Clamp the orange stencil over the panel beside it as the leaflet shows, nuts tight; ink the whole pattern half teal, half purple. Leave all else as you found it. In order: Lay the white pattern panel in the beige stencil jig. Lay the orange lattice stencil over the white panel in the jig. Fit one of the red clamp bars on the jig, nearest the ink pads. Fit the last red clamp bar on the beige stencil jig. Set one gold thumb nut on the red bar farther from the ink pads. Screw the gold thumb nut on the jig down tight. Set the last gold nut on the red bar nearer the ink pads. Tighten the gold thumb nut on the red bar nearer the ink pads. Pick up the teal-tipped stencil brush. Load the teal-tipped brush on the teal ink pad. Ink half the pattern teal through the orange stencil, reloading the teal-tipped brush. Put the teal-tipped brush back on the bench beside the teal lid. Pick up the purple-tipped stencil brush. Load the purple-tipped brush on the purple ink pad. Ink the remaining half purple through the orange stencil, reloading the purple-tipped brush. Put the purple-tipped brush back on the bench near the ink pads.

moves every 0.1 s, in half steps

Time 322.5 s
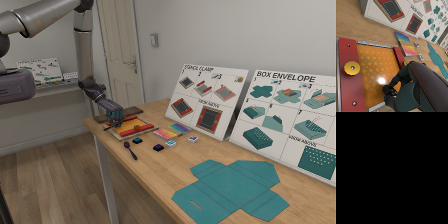C518 R431593501499600491598500482007t515530624i516561625m506545563r490543556l478542551e419458486

R572490559500490500500
R582494566500490500500
R584500567500490500500
R581506564502490500500
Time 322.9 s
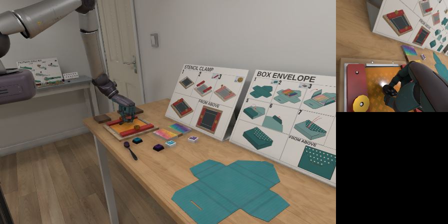C518 R446593513499600491599500488007t515530624i516561625m506545563r490543556l478542551e421459485

R559510546502492500500
R531514524
R505510503
R486504490
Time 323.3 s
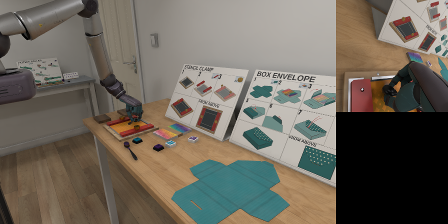C518 R451595517499600491600500491007t515530624i516561625m506545563r490543556l478542551e423462485

R463500474
R442500461
R426500450
R419500445
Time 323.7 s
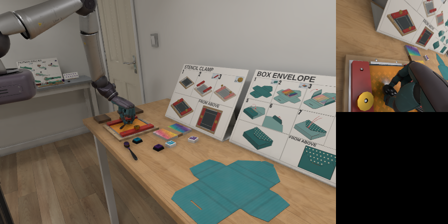C518 R441595511499600492600500491007t515530624i516561625m506545563r490543556l478542551e421460486

R415498444
R417500444
R438500458
R467500475
